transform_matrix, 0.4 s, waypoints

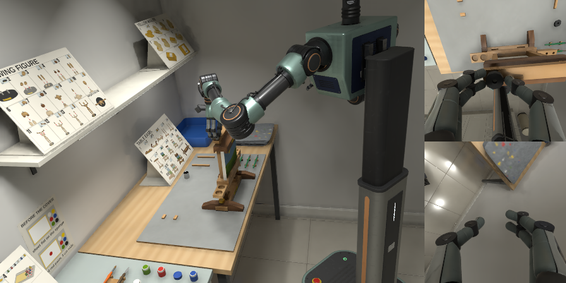R 553 -289 361, 43 -13 -89, 88 -14 45, 36, tips 0 -27 146, 12 26 146, -12 26 146. L 408 432 368, 0 0 -100, 50 -86 0, 31, tips 0 25 145, 12 -24 146, -12 -24 146. Base. Camera -786 1166 992, 78 -46 -42, -56 -81 -15
right matrix: 0.181 0.884 0.430 0.553 0.982 -0.136 -0.134 -0.289 -0.061 0.446 -0.893 0.361; gripper: 0.036; thumb: 0.000 -0.027 0.146; index: 0.012 0.026 0.146; middle: -0.012 0.026 0.146
left matrix: 0.864 0.503 -0.001 0.408 0.503 -0.864 0.003 0.432 0.000 -0.003 -1.000 0.368; gripper: 0.031; thumb: 0.000 0.025 0.145; index: 0.012 -0.024 0.146; middle: -0.012 -0.024 0.146
base: 0.000 0.000 0.000

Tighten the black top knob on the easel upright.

right matrix: 0.181 0.884 0.430 0.553 0.982 -0.135 -0.135 -0.289 -0.062 0.447 -0.893 0.361; gripper: 0.037
left matrix: 0.589 0.808 0.000 0.408 0.808 -0.589 0.003 0.432 0.003 -0.001 -1.000 0.367; gripper: 0.024; thumb: 0.000 0.021 0.145; index: 0.012 -0.021 0.146; middle: -0.012 -0.021 0.146
